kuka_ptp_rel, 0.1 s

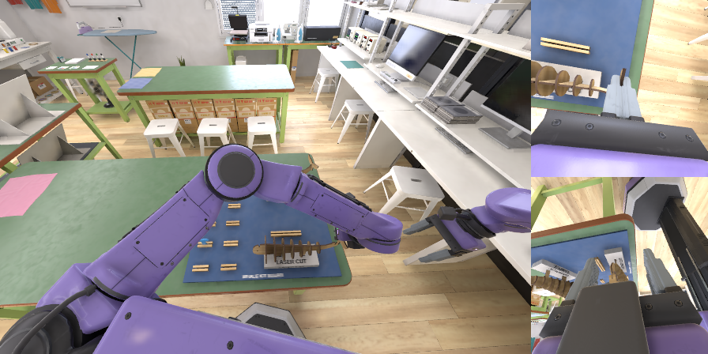R joints 160 43 -16 107 1 -66 77, 404 -381 243, -10 41 -91, -97 -24 0, 70. L joints 108 -22 65 79 64 86 90, 425 -174 205, 42 10 -90, 23 -97 0, 3. Torso joints 788. Base. Camera 127 15 762, 65 13 -75, 20 -98 0

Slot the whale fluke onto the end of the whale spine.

L: PTP_REL {A1 -1.62, A2 -0.09, A3 0.19, A4 -0.56, A5 -1.76, A6 0.97, A7 -0.37}
L: GRIP(0.0)
